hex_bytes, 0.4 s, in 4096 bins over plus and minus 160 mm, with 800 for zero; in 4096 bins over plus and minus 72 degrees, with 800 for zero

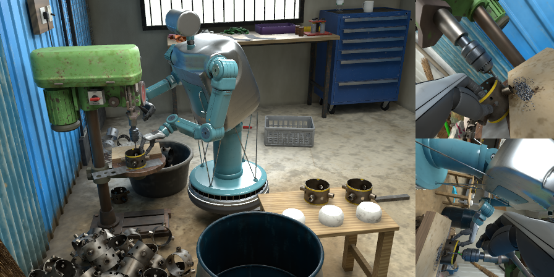R -377 735 2093, -25 45 -86, 84 -34 -42, 0, tips 12 50 121, 21 42 122, 2 50 126. L -357 843 1869, -37 90 -23, 72 43 54, 0, tips 15 -40 124, 21 -54 125, 4 -57 124. Base. Camera 897, -1 38 92, 100 4 0

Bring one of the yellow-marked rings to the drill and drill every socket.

8007E88098077FC7FAFFF80080080080180C806800800800800800800800800800FEB800800800800800800800800800800800800
